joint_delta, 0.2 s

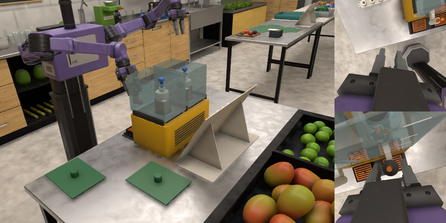R joints 110 18 71 102 -79 -88 118, 532 -5 228, 49 -4 -87, -9 -100 0, 49. L joints 132 79 79 96 -31 -128 42, 475 428 427, 27 -12 -96, -40 -92 0, 26. Torso joints 735. Base. Camera 1455 -805 718, -60 66 -45, 76 65 -4

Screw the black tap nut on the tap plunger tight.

R430618564553430629103500 L499501500501499501499500 B500500500
